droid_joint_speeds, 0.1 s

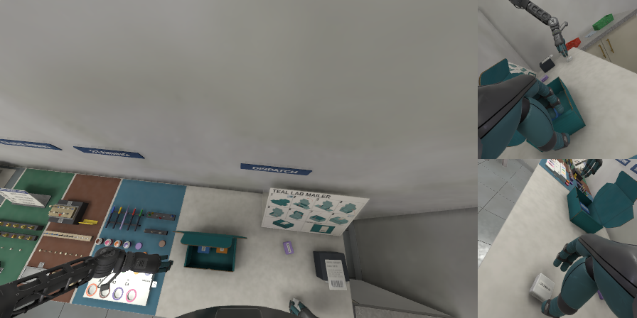R joints -37 63 -72 98 -105 -34 103, -90 -267 60, 13 -6 -99, 42 91 0, 60, tips 15 10 125, 24 85 125, 6 85 125, -10 40 65. L joints -19 81 -56 103 -30 36 30, 93 326 132, -3 -25 -97, 9 96 -25, 34, tips 15 -22 125, 24 -71 125, 6 -71 125, -10 -40 66. Torso joints 674. Base. Head 0 66. Camera 220 0 965, 41 0 -91, 0 -100 0

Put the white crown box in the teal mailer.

[0.18, -0.25, -0.08, -0.38, -0.19, 0.04, 0.25, 0.40, 0.002, -0.043, 0.000, 0.002, 0.010, 0.000, 0.000, 0.000, 0.000, 0.000, 0.000, 0.018, 0.00, 0.00, 0.00, 0.00, 0.00, 0.00, 0.01, 0.64, 0.000, 0.000, 0.000, 0.000, 0.000, 0.000, 0.000, 0.000, 0.000, 0.000, 0.000, 0.000, 0.000, 0.000, 0.000, 0.00, 0.00, 0.00]
